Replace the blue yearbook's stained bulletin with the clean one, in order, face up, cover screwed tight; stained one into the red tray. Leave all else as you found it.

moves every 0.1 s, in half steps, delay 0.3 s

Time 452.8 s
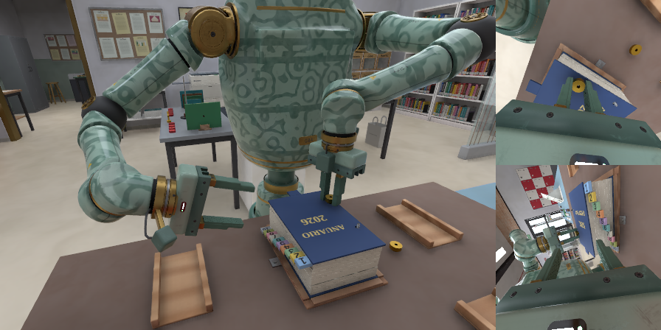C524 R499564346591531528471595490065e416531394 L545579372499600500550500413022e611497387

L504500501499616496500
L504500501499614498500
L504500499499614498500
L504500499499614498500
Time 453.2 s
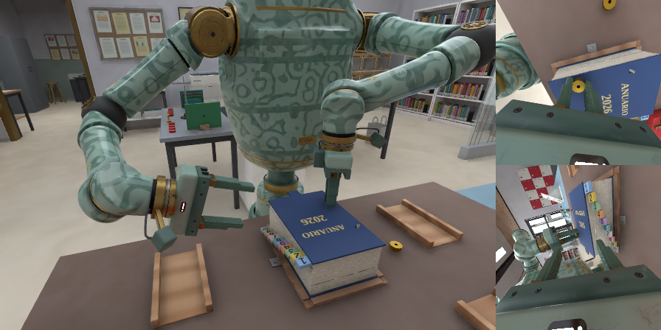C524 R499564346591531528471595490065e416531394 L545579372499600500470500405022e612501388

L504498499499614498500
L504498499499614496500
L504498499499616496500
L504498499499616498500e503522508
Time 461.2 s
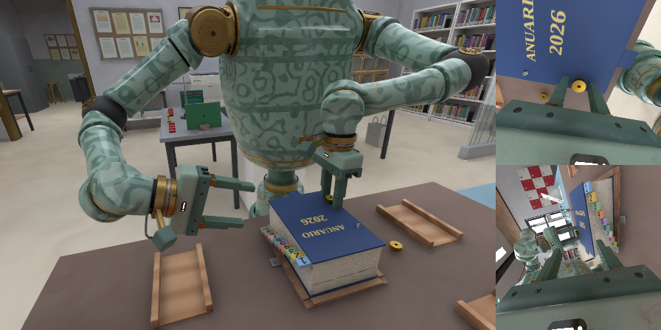C524 R499564346591531528471595490065e416531394 L545580372500600500464500593038e614512392

L500500500500476500500
L500500500500560500500
L502500499499606498500
L503500501499616498500
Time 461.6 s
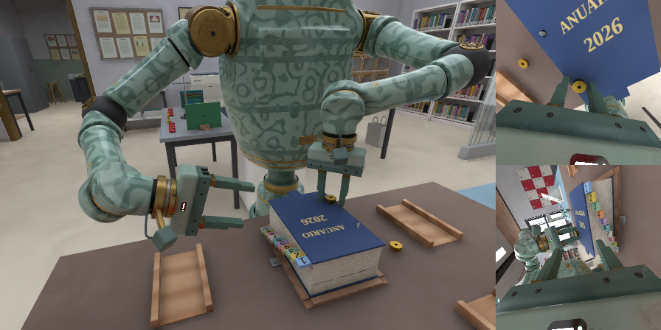C524 R499564346591531528471595490065e416531394 L545580373500600500411500546024e614510391

L502500499499618498500
L502500499501610497490
L502500499499572498500
L502500499500530500500
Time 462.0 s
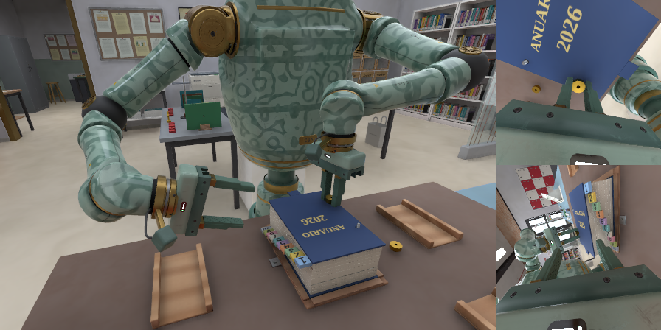C524 R499564346591531528471595490065e416531394 L545580372500600500463500593022e614512392

hold
hold
hold
hold
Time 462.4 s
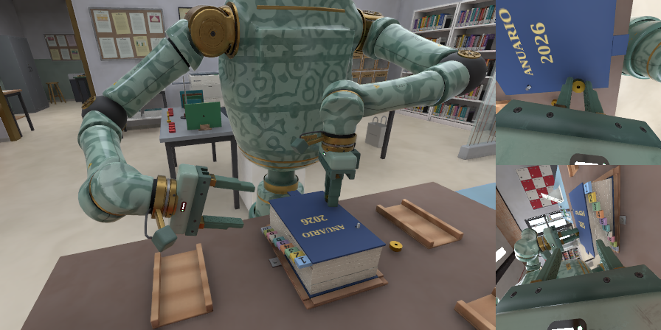C524 R499564346591531528471595490065e416531394 L545580372500600500505500600022e614513393

L502500499500506500500
L502500499500512500500
L502500499500516500500
L502500499499516498500
hold
L502500499500504500500
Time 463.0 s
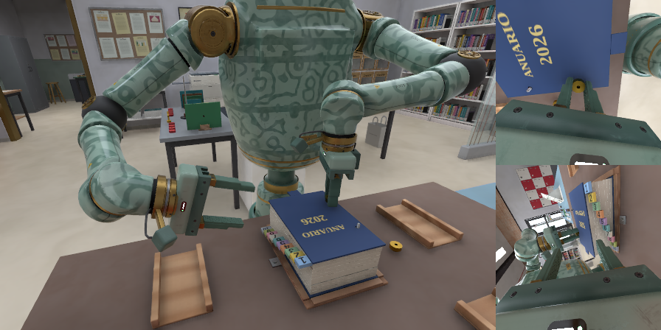C524 R499564346591531528471595490065e416531394 L545580372500600500510500600022e614513393

hold
hold
hold
hold
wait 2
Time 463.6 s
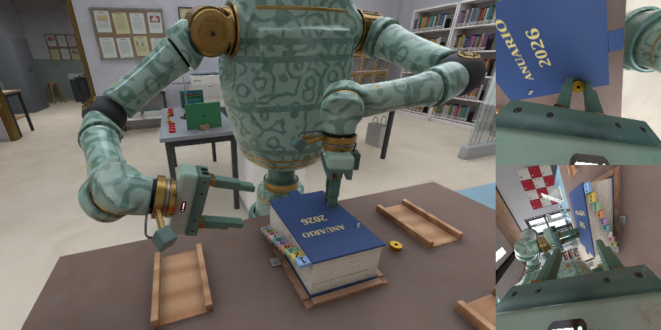C524 R499564346591531528471595490065e416531394 L545580372500600500516500599022e614514393

hold
L502500499500458500516
L502500499500416500500
L500498500498396501500
L498498501498394501500
L499498503500394500500
L501500502501394502500e499492496
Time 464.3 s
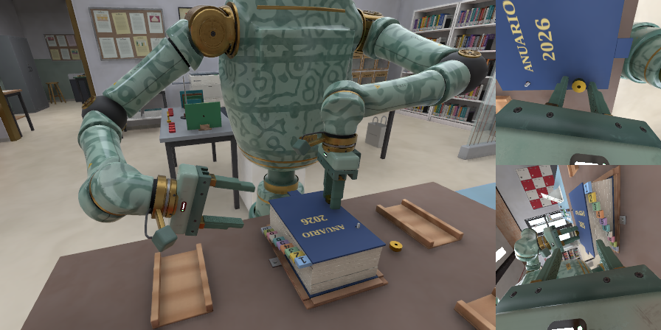C524 R499564346591531528471595490065e416531394 L545580372500600500487500599038e614513392

L500500500499394503500
L501500502498394501500
L500498500500396500500
L500498500501396502500
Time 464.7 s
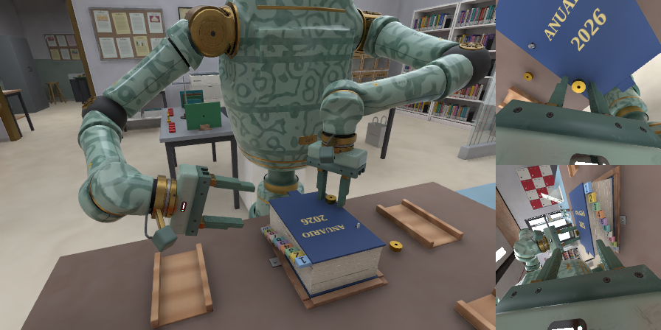C524 R499564346591531528471595490065e416531394 L545580372500600500422500563038e614510391

L500500500501394502500
L501498502500394500500
L500498500500394500500
L499500503498396501500
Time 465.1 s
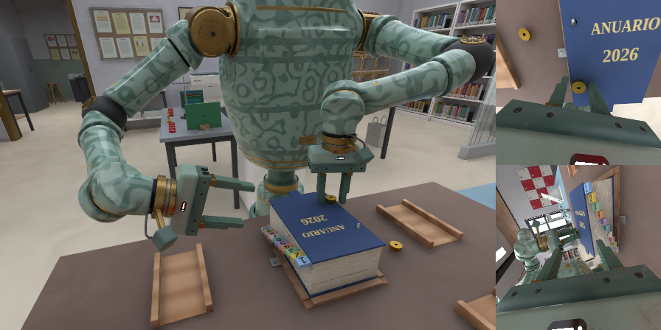C524 R499564346591531528471595490065e416531394 L545580372500600500400500493038e614507390

L498500501498396501500
L500498500501394502500
L500498500501394502500
L500498500500408500477
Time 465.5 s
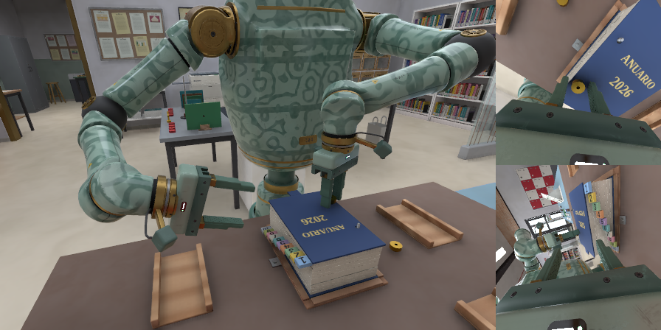C524 R499564346591531528471595490065e416531394 L545580372500600500433500426038e613503389

L501500502500482500500
L502500499500562500500e506518504
L502500499500606500500
L500500500499616498500
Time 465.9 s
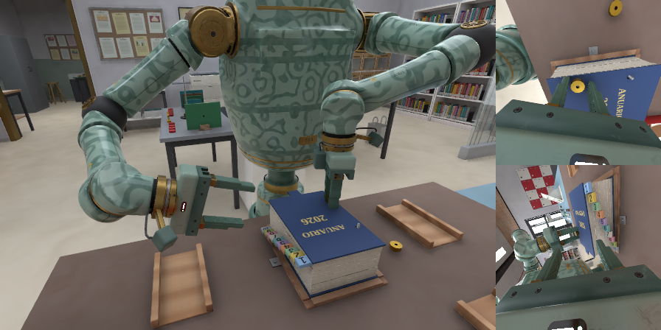C524 R499564346591531528471595490065e416531394 L545580372500600500499500400023e612500388

L500500500499618498490
L500500500500496500490
L503500501500448500490
hold
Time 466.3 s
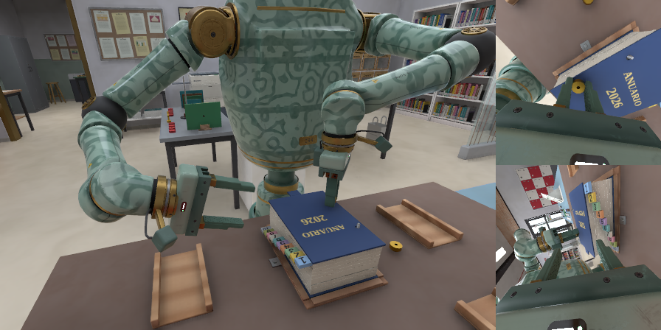C524 R499564346591531528471595490065e416531394 L545580372500600500444500417023e613503389

L500500500
hold
L500500500500498500515
hold
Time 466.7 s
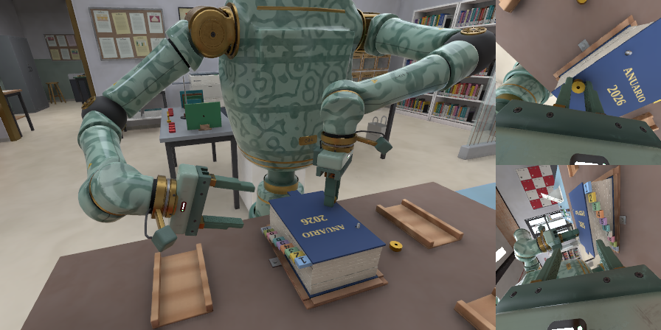C524 R499564346591531528471595490065e416531394 L545580372500600500446501416023e613503389

L500498500499500503500
L504486501499494503500
L510468499500484500500
L526470489500456500500
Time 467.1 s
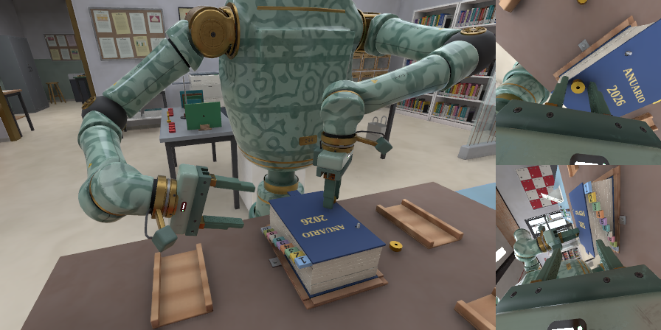C524 R499564346591531528471595490065e416531394 L545580372500600501446501416038e612503389

L544484481500426500500
L556496479501406502500
L560500478501400502500
L558500478500400500500
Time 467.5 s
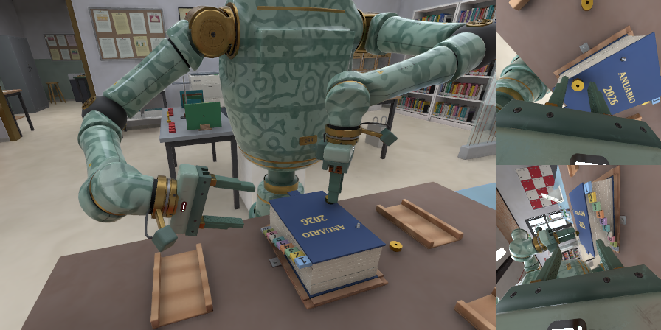C524 R499564346591531528471595490065e416531394 L548576371500600500459500409038e615499389

L558498477500400500500
L558498477500400500500
L559500476501400502500
L560500478501400502500
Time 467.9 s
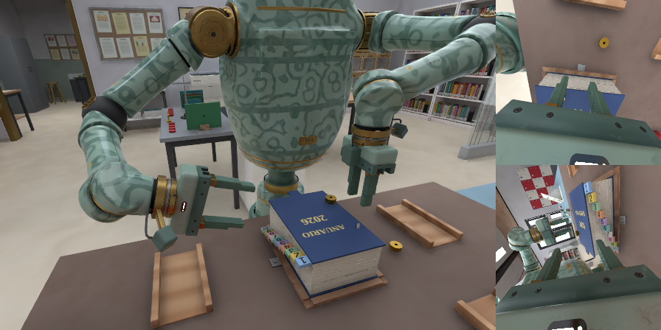C524 R499564346591531528471595490065e416531394 L560575366499600500527500404038e623495392

L556502479500400500500
L545512483500400500500
L532528487500400500500
L516544492500400500500
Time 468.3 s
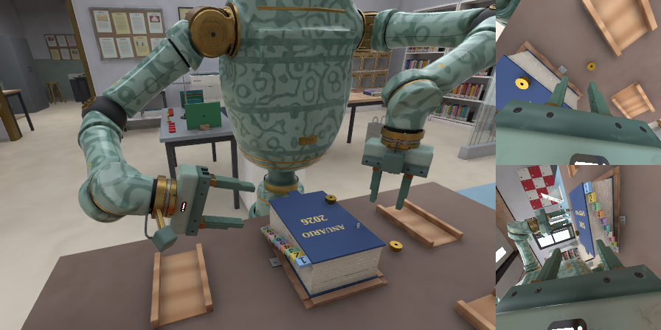C524 R499564346591531528471595490065e416531394 L572575361499600500584501446038e630491395

L506554498500400500500
L502560499498400501500
L500562500499400503500
L498554501499412503500
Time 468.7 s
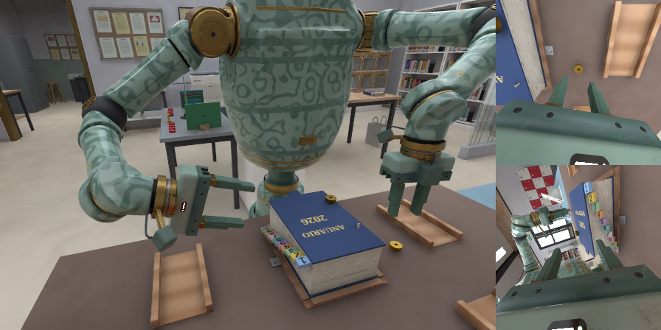C524 R499564346591531528471595490065e416531394 L579581358500600500599500515038e631491396

L501542502500430500500
L500524500500458500500
hold
L501500502498496501500
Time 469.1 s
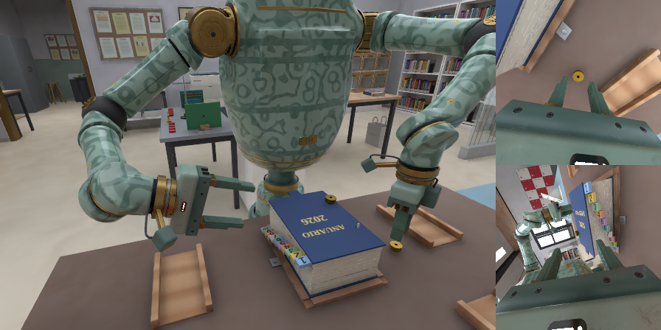C524 R499564346591531528471595490065e416531394 L579593358499600500566500575038e628498395

hold
L500500500
hold
hold
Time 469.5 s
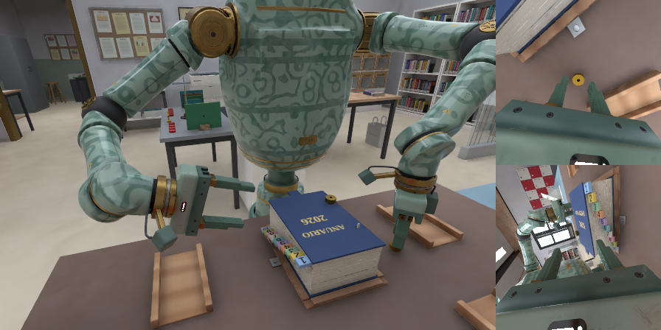C524 R499564346591531528471595490065e416531394 L579596358500600500551500586038e627499394

hold
L498510501
L498520501
L498528501
L500526500
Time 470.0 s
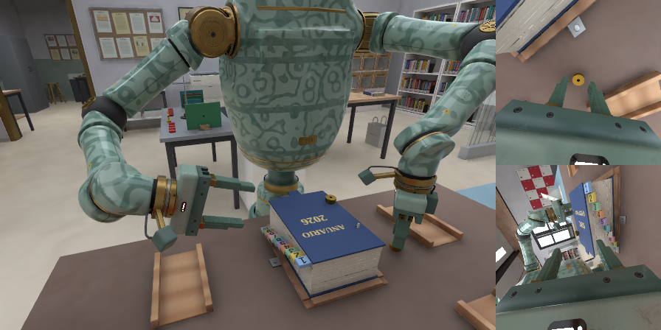C524 R499564346591531528471595490065e416531394 L579597358500600500551501586038e627499394

L500516500
hold
L500500500
L499500503500500500477
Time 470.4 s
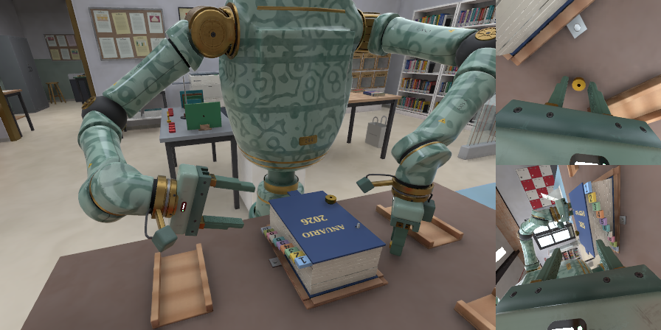C524 R499564346591531528471595490065e416531394 L579602358499600500551500586038e625503394

hold
L500498500
hold
L500494500
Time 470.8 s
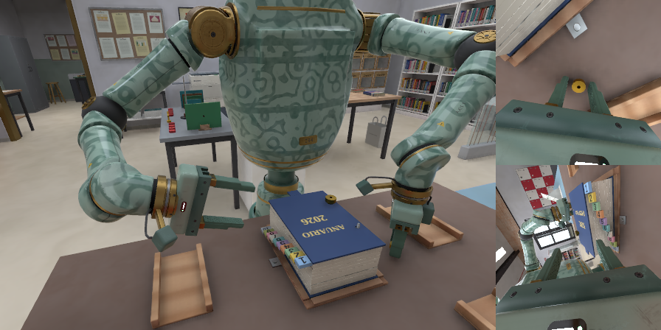C524 R499564346591531528471595490065e416531394 L579603358500600500551501586029e625504394

L500476500500498500500
L500450500500492500500
L500422500500488500500
L499402503500484500500
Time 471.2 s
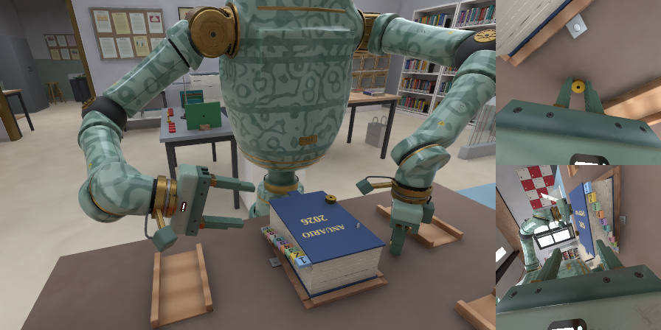C524 R499564346591531528471595490065e416531394 L579602358500600500551500586023e625504394

L494392502502482499500
L484394497503480501500
L458416487503480501500
L427442478500480500500
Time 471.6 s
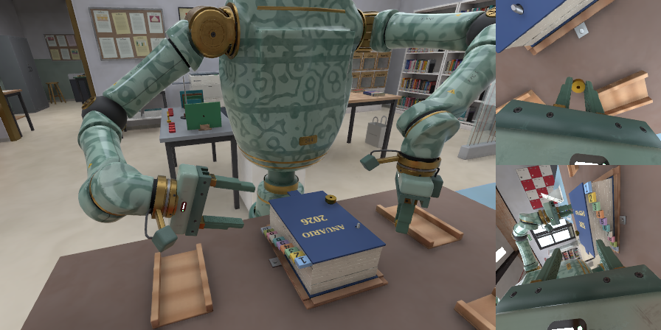C524 R499564346591531528471595490065e416531394 L579585358500600499542501591023e629493394

L406470472500480500500
L401490470500482500500
L416498475500486500500
L437498481498490501500
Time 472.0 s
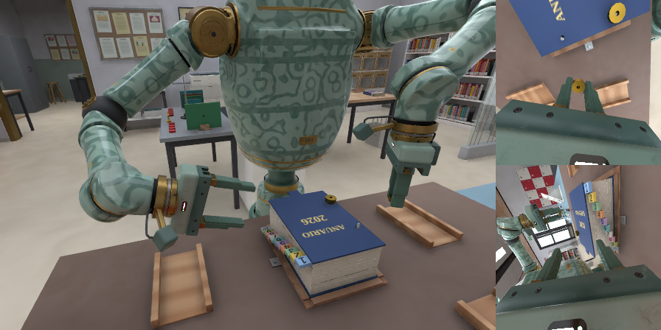C524 R499564346591531528471595490065e416531394 L568569355500600500529500596023e624481392

L465498491
hold
L500500500
hold
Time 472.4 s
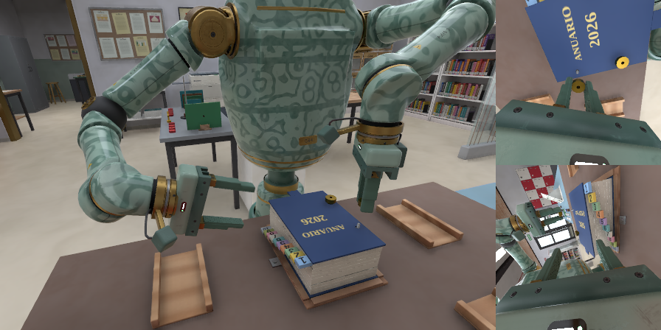C524 R499564346591531528471595490065e416531394 L552569350500600500519500598023e608482386

hold
hold
hold
hold
hold
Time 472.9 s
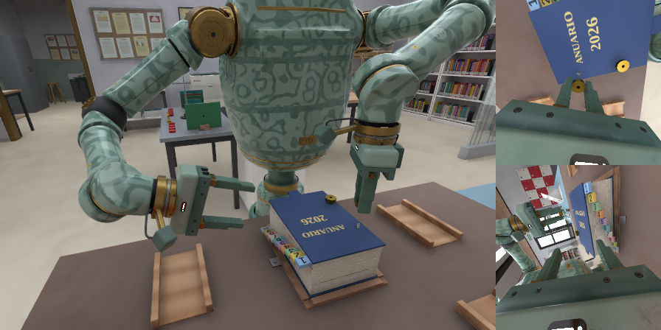C524 R499564346591531528471595490065e416531394 L552569350500600500520500598023e607482386

L500514500500498500500
L500530500
L498538501
L498534501
L501522502
hold
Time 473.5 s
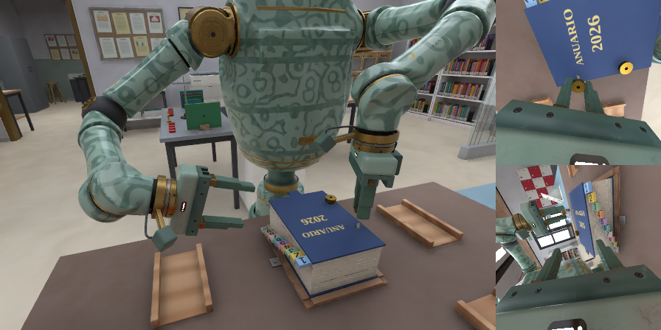C524 R499564346591531528471595490065e416531394 L552573350500600500519500598023e606484385

hold
hold
hold
L500502500
L500506500
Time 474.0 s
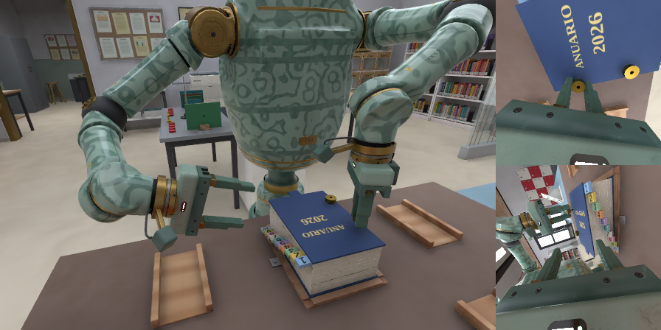C524 R499564346591531528471595490065e416531394 L552577350500600500519500598023e605488385

L500510500
L501508502
L501508502
L500508500
L501498502
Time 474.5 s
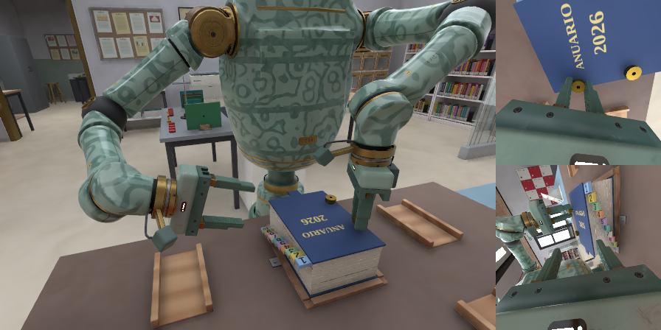C524 R499564346591531528471595490065e416531394 L552579350500600500519500598023e605489385

hold
hold
hold
hold
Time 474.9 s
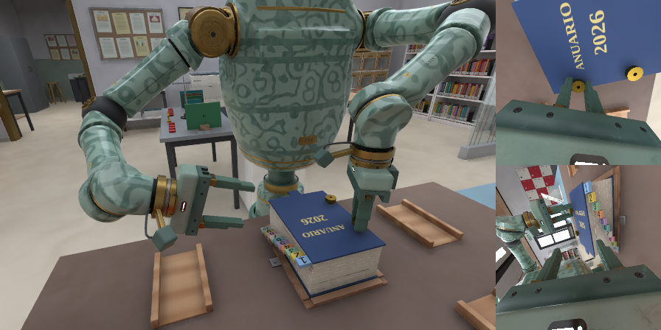C524 R499564346591531528471595490065e416531394 L552579350500600500519500598023e605489385

hold
L500498500500546500500
L500498500500592500500
L500498500500612500500
L500498500499614498500
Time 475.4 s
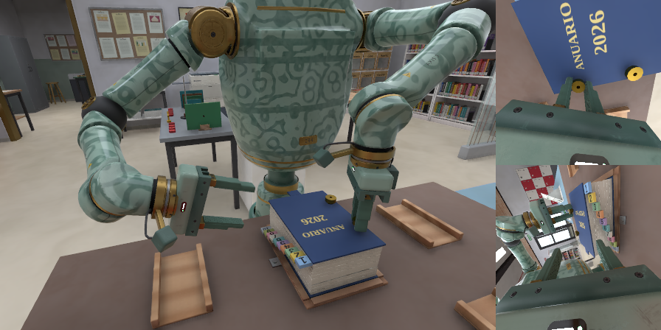C524 R499564346591531528471595490065e416531394 L552579350500600500521500598023e605489385

L500498500499614498500
L500498500499614498500
L500500500499614498500
L500500500499614498500
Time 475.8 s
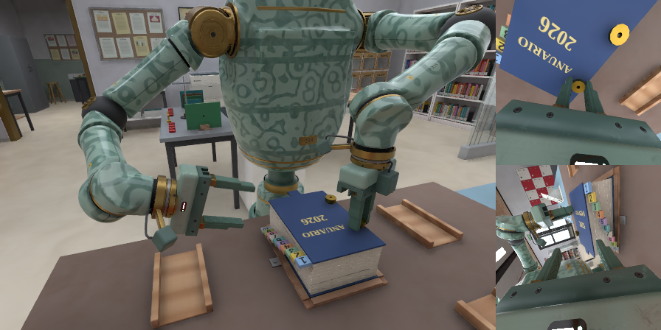C524 R499564346591531528471595490065e416531394 L552579350499600500585500553023e608494386

L500500500499614498500
L500500500499614498500
L500500500499614498500
L500500500499614498500
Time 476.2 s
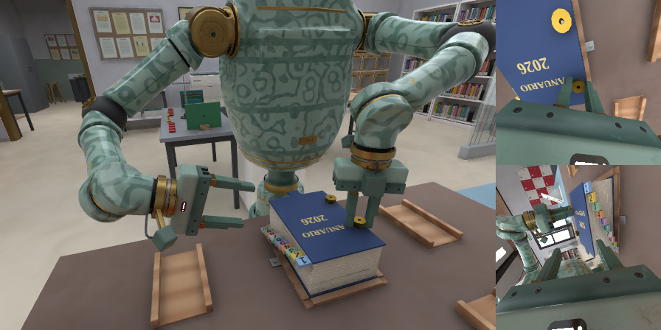C524 R499564346591531528471595490065e416531394 L552579350499600500597501474023e609499387

L500500500499614498500
L500500500497614499500
L500500500497614499500
L500500500497614499500
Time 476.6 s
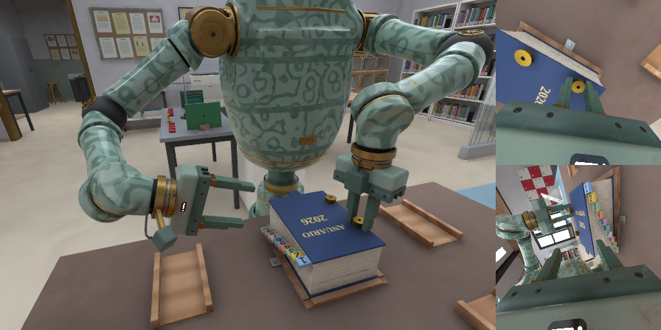C524 R499564346591531528471595490065e416531394 L552579350499600501547501412023e610504388

L501500502497614499500
L501500502497616499500
L501500502497616499500e501510504
L501500502499614498500
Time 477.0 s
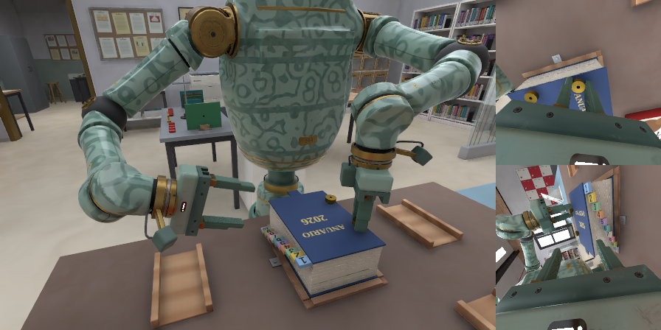C524 R499564346591531528471595490065e416531394 L552579350499600501467500405023e611508389

L501500502499614498500
L501500502500614500500
L501500502500614500500
L501500502499614498500
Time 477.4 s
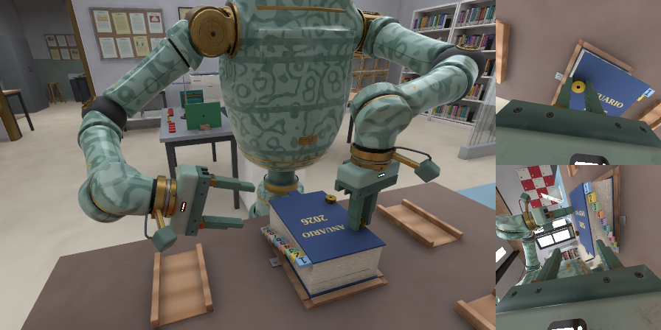C524 R499564346591531528471595490065e416531394 L552579350500600500408500460023e610510390

L501500502499614498500
L501500502499614498500
L503500501499614498500
L503500503499608498500
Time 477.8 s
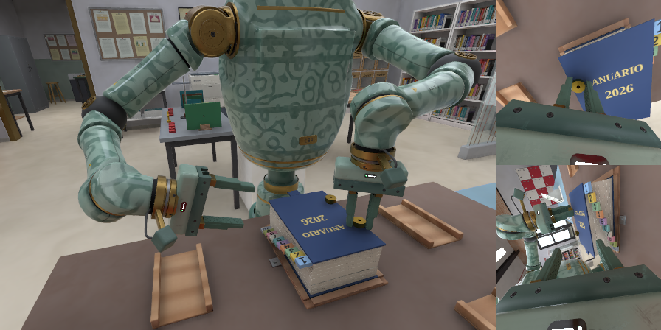C524 R499564346591531528471595490065e416531394 L551579350499600500408499540023e610514391

L503500501499570498500
hold
L503500501499504498500
hold
